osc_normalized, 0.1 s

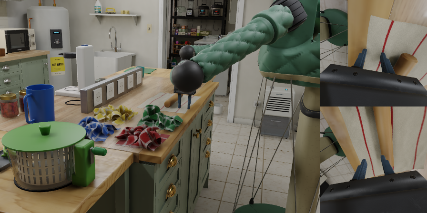R 570 -32 982, 0 0 -100, 100 -2 0, 41. L 532 134 923, 0 0 -100, 100 0 0, 40. Base. Camera 139 1725 1400, 30 -91 -28, -95 -32 2

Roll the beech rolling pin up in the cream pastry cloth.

[-0.067, -0.062, -0.054, 0.000, 0.000, 0.000, 0.35, 0.000, 0.000, 0.000, 0.000, 0.000, 0.000, 0.27, 0.000, 0.000, 0.000]
